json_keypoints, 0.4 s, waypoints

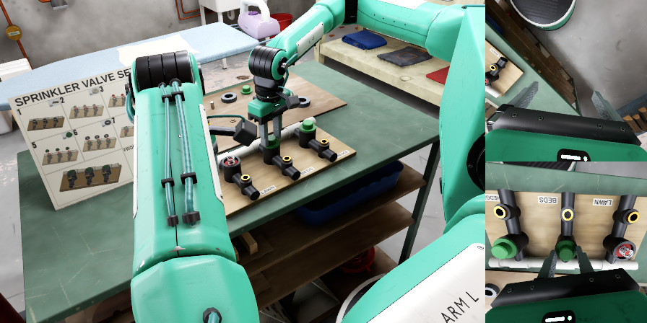R 523 -135 92, 1 0 -100, 42 91 0, 39. L 500 286 240, 0 0 -100, 0 100 0, 110. Base. Camera 255 620 629, 34 -72 -61, -93 -37 -8
{"right": {"points": [521.7, -135.2, 212.5, 510.3, -161.9, 92.4, 534.9, -108.5, 92.6]}, "left": {"points": [500.6, 286.4, 359.9, 500.2, 351.3, 239.8, 500.3, 221.3, 239.9]}, "base": [0.0, 0.0, 0.000]}

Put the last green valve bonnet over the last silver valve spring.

{"right": {"points": [525.7, -143.5, 229.6, 514.5, -170.0, 109.4, 539.3, -116.7, 109.8]}, "left": {"points": [500.6, 286.5, 359.8, 500.3, 351.5, 239.7, 500.4, 221.5, 239.8]}}
